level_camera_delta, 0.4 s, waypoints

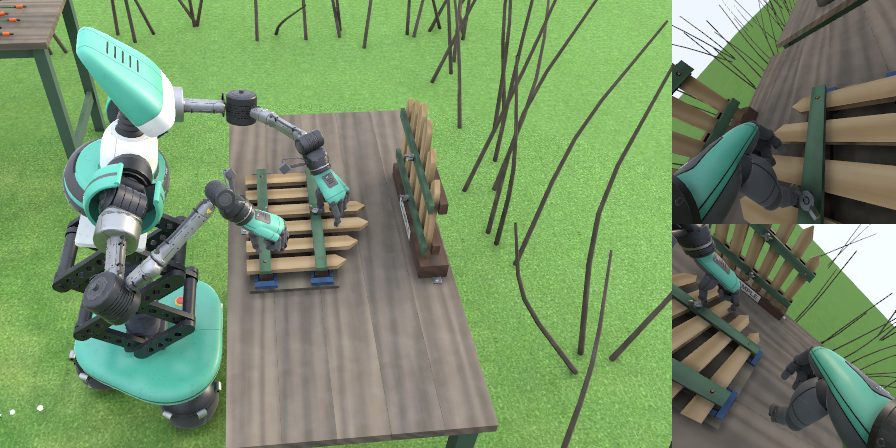R -132 1206 1131, 0 100 -1, 99 0 10, 24, tips 15 19 125, 15 74 126, 6 43 74, -10 41 66, -21 39 60. L 12 1329 1369, 0 100 -1, -65 1 76, 34, tips 11 -11 124, 15 -77 125, 7 -43 74, -10 -40 66, -21 -39 59. Base. Camera 1405, 2 70 71, 100 -2 0

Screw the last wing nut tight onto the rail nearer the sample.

R500500500500500500499t500500500i500500500m500500500r500500500l500500499 L470500492500500500492t504491500i500500500m500500500r500500500l500500500 B500500500
